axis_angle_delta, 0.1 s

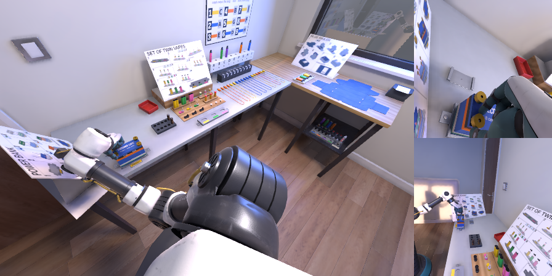R 534 -303 102, 0 -4 -100, 71 -70 3, 12, tips 16 28 125, 15 66 126, 7 45 69, -10 42 62, -21 41 56. Base. Head -69 47. Camera 38 -77 647, 22 -63 -74, -93 -36 3

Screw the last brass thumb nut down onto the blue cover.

position: 0.0 0.0 0.0; gripper: 1.2; thumb: -1.0 0.1 0.0; index: 0.9 -0.1 0.0; middle: 0.0 0.0 -0.1; ring: 0.0 0.0 0.0; little: 0.0 0.0 -0.1
base: 0.0 0.0 0.0
